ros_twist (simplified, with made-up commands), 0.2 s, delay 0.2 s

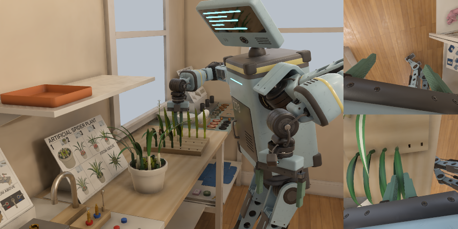R 307 -404 187, -1 0 -100, -96 29 1, 15. L 137 524 227, -1 2 -100, 63 -78 -2, 110. Base. Camera 517 1375 686, -9 -97 -24, -99 10 -2

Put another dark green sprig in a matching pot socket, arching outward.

right_twist: {linear: {x: 0.003, y: 0.040, z: 0.019}, angular: {x: 0.00, y: 0.00, z: 0.13}}
right_gripper: {position: 0.009}
left_twist: {linear: {x: 0.000, y: 0.000, z: 0.000}, angular: {x: 0.00, y: 0.00, z: 0.00}}
left_gripper: {position: 0.110}
cmd_vel: {linear: {x: 0.000, y: 0.000}, angular: {z: 0.00}}
